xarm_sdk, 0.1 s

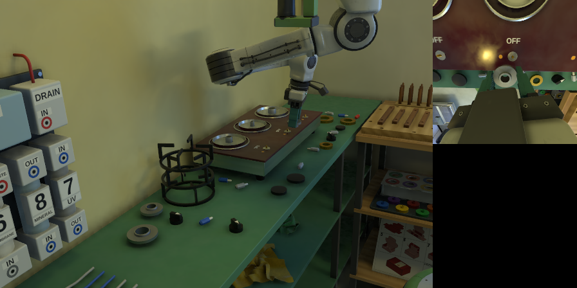R 562 -164 135, 13 3 -99, 19 -98 0, 48. Base. Camera -3 1261 658, 50 -79 -37, -86 -51 -6
arm.set_servo_cartesian([562.1, -164.0, 134.6, -179.9, -7.9, 10.9])
arm.set_gripper_position(432)
base.move(0.0, 0.0, 0.0)

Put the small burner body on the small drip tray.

arm.set_servo_cartesian([624.1, -170.5, 148.3, -179.9, -7.9, 5.9])
arm.set_gripper_position(330)
base.move(0.0, -0.1, 0.0)
